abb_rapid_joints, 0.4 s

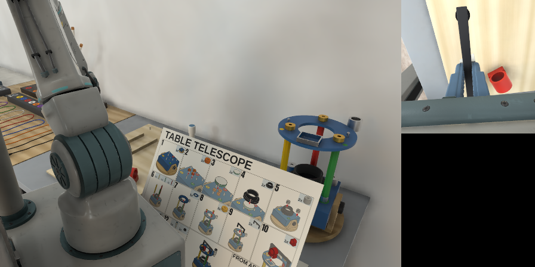R joints -96 31 -27 126 30 29 -56, 181 382 126, 0 0 -100, 98 19 0, 11. Torso joints 582. Base. Camera -87 -481 619, 56 69 -45, 78 -63 1
MoveAbsJ [-95.5,31.4,-27.3,125.9,29.7,28.9,-55.6], vmax, fine, tool0;
g_MoveTo 11.0;
Set_torso [582.2];
Set_base [0.0,0.0,0.0];

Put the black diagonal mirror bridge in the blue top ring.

MoveAbsJ [-94.2,23.3,-35.8,121.7,20.8,40.9,-57.2], vmax, fine, tool0;
g_MoveTo 0.1;
